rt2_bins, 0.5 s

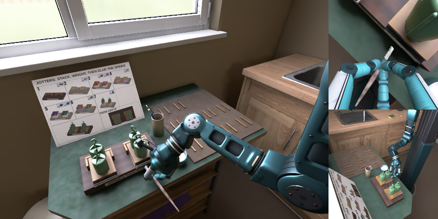R 230 269 30, 12 35 -93, 58 -79 -22, 1, tips 0 -14 151, 4 2 152, -6 4 152. Base. Camera -103 266 551, 80 -10 -59, -14 -99 -2

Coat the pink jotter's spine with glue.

0 133 134 128 128 128 128 238 128 128 128 128 128 128 128 128 128 128 128 128
